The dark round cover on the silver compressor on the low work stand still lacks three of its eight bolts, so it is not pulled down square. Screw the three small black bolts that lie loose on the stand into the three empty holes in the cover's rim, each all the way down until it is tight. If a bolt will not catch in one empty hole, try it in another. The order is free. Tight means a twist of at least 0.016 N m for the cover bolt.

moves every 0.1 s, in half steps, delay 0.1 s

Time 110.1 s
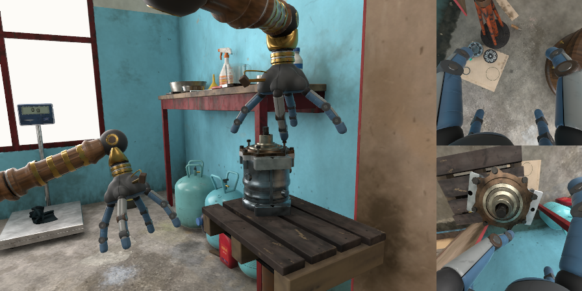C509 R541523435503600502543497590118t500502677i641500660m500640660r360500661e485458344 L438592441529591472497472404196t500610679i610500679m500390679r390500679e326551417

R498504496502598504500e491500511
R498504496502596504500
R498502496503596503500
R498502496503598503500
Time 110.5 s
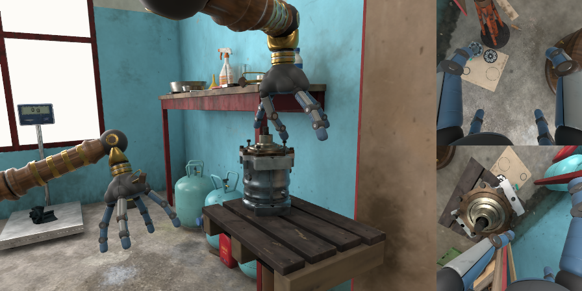C509 R541523435502600503592497538117t500503677i641500660m500640660r360500661e484459344 L438592441529591472497472404196t500610679i610500679m500390679r390500679e326551417

R498504496503598503500
R498504496503596503500e498500506
R498502496503596503500
R498502496505598504500
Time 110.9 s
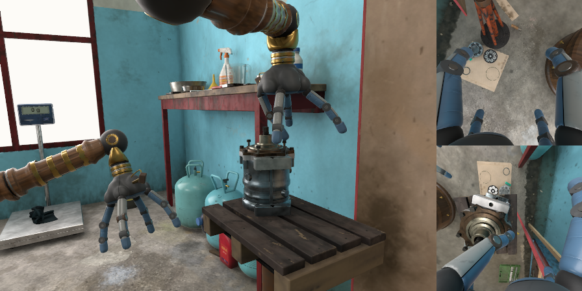C509 R541523435503600503591498458117t500503677i641500660m500640660r360500661e484461344 L438592441529591472497472404196t500610679i610500679m500390679r390500679e326551417

R497504497503598505500
R497504497502596504500
R497504497503590503500
R498502496502558501500
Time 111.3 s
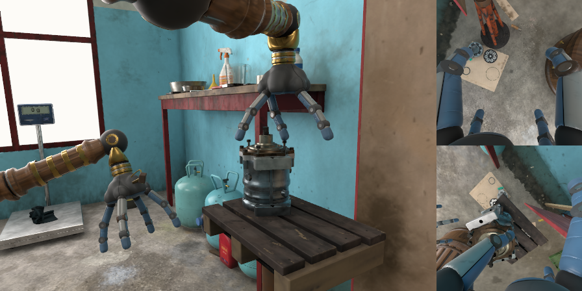C509 R541523435502600503540502409117t500504677i641500660m500640660r360500661e483462345 L438592441529591472497472404196t500610679i610500679m500390679r390500679e326552417

hold
hold
hold
R497496497
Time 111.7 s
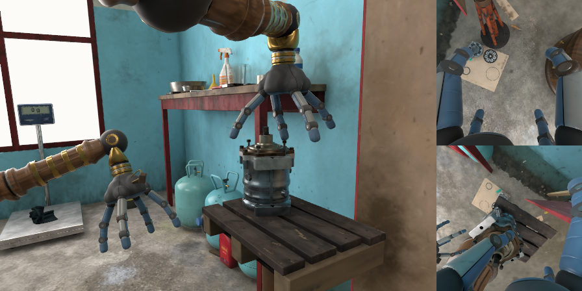C509 R541523435503600503525503403118t500503677i641500660m500640660r360500661e483463345 L438592441529591472497472404196t500610679i610500679m500390679r390500679e326552417

R497490497500494500500e500488500
R498490496500460497500e507482498
R500492494500424497500
R497494497498408499500
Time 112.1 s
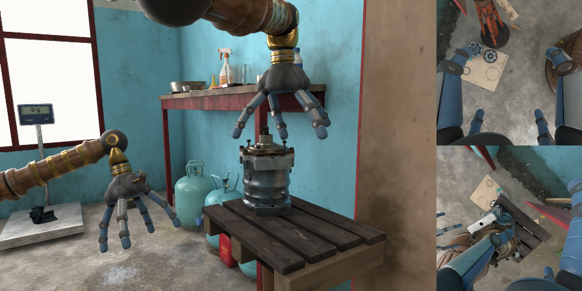C509 R541522435503600503545501411120t500500678i641500660m500640660r360500661e484462344 L438592441529591472497472404196t500610679i610500679m500390679r390500679e326552417

R500498497497406497500
R500498497497404497500
R497498497497404497500
R497498497498406496500e500490506
